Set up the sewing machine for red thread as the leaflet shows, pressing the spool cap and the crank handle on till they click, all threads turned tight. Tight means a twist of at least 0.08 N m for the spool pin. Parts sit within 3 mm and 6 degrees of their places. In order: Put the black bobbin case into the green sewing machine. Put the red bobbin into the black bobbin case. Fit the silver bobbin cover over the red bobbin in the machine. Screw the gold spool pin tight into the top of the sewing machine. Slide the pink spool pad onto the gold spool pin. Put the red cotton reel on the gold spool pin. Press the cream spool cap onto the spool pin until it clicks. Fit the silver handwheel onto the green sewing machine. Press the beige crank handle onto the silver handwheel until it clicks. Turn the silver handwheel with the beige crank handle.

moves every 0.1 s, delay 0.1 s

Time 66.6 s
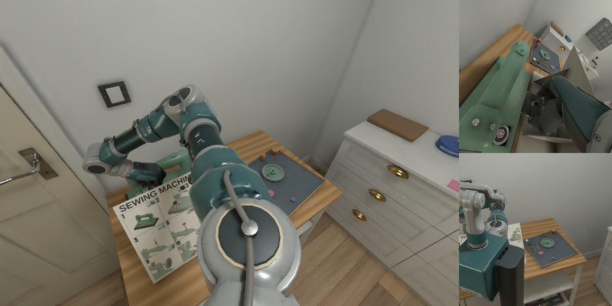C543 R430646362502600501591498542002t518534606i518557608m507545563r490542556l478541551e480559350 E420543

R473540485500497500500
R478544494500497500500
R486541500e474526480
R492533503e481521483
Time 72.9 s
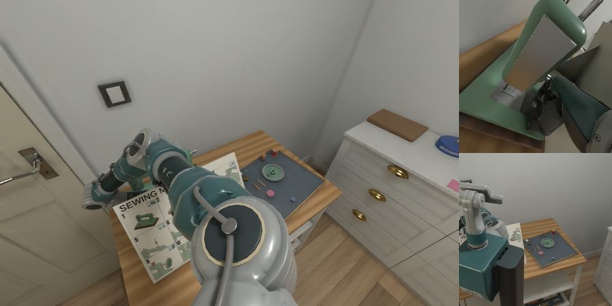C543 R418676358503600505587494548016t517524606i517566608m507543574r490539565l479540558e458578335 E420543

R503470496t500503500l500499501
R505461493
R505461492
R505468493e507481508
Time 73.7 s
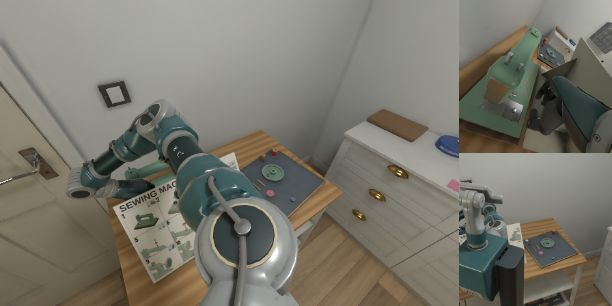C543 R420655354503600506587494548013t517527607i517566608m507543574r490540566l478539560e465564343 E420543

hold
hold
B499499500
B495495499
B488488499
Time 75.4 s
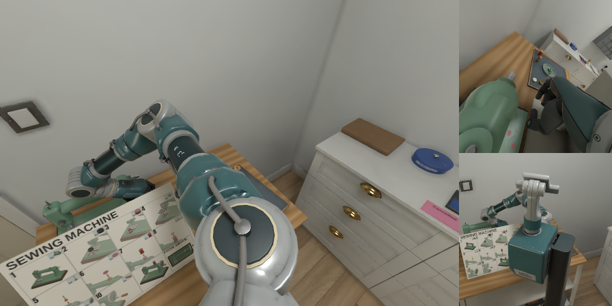C543 R420654354503600505587494548013t517527607i517566608m507543574r490540566l478539560e465564343 E420543

B460459496
B463463496
B468468497
B474474498
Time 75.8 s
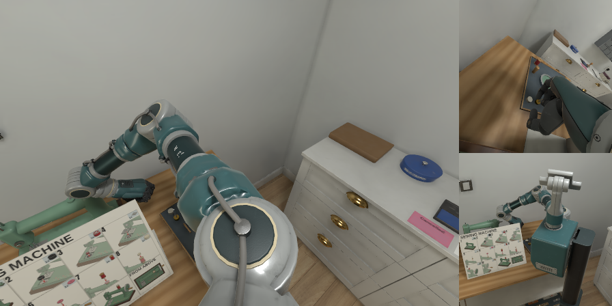C543 R420654354503600505587495548013t517527607i517566608m507543574r490540566l478539560e465564342 E420543

B480479498
B486486499
B493492499
hold
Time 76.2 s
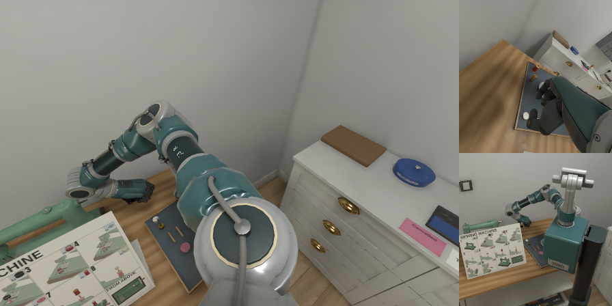C543 R420654354503600505587495548013t517527607i517566608m507543574r490540566l478539560e464564342 E420543

hold
hold
hold
hold
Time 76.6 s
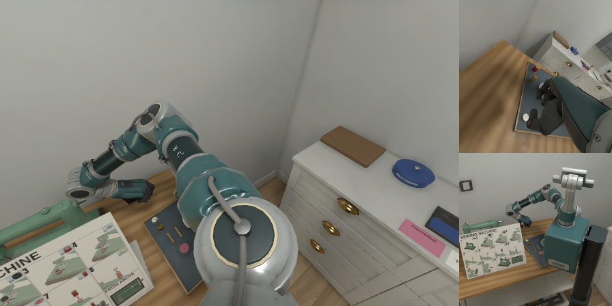C543 R420654354504600505587494548013t517527607i517566608m507543574r490540566l478539560e466564343 E420543

hold
hold
hold
R502498499500496500500t500497500i500503500
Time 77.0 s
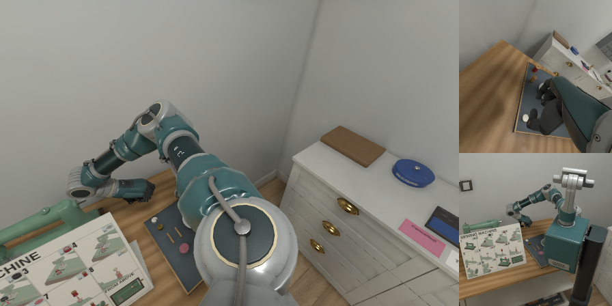C543 R420654354503600505587494548013t517527607i517566608m507543574r490540566l478539560e465564343 E420543

R503496498500492500500t499494500i499506500
R505493498500488500500
R505492498500485500500t500496500
R506492498499483500500
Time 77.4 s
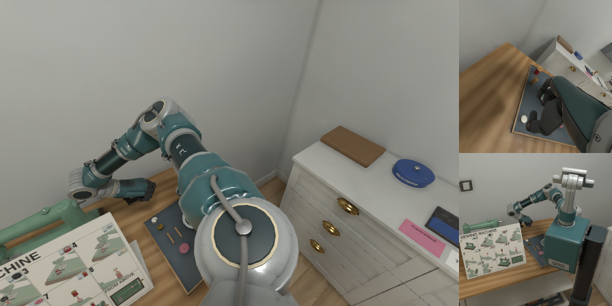C543 R421653354503600506582494557020t516523606i517571608m507543574r490540566l478539560e468563344 E420543

R506492498499481499500
R507492498500481499500
R506493497500481500500
R505494496500481500500
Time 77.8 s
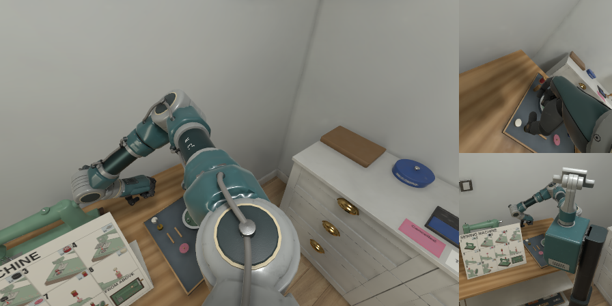C543 R423650354502600505566494575022t517521606i517572608m507543574r490540566l478539560e474560347 E420543

R506495496499481500500
R506496496499481499500
R505496495500481500500
R505497495500482500500
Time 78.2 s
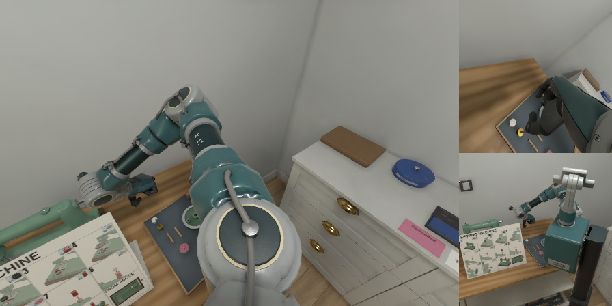C543 R425648353501600505539495592022t517521606i517572608m507543574r490540566l478539560e481558350 E420543

R505498495499482500500
R505499495499481500500
R505499495500481500500
R505500494500481500500
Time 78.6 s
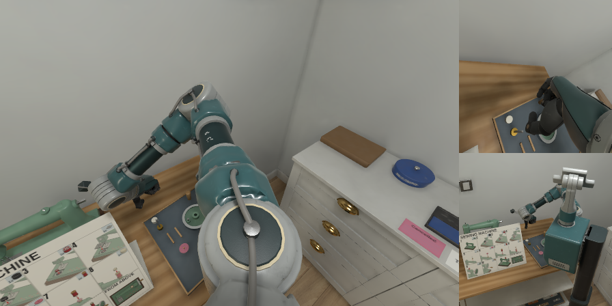C543 R427647351500600504516496599022t517521606i517572608m507543574r490540566l478539560e489558352 E420543

R505501494499481499500e522504503
R504501494499481500500e523504503
R504502495500482500500e522504502
R504503494500482500500e520502502
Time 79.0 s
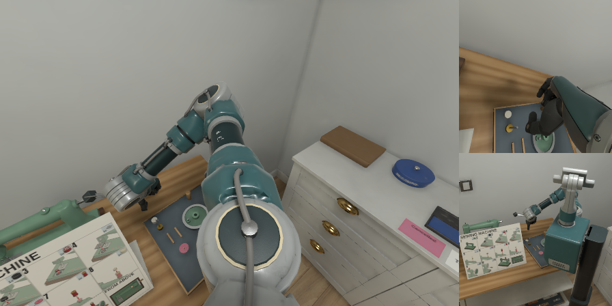C543 R428648349500600504484496599022t517521606i517572608m507543574r490540566l478539560e497559354 E420543

R504503494499481500500e520500501
R504503494499481500500
R505504494499481500500
R504505493499481500500
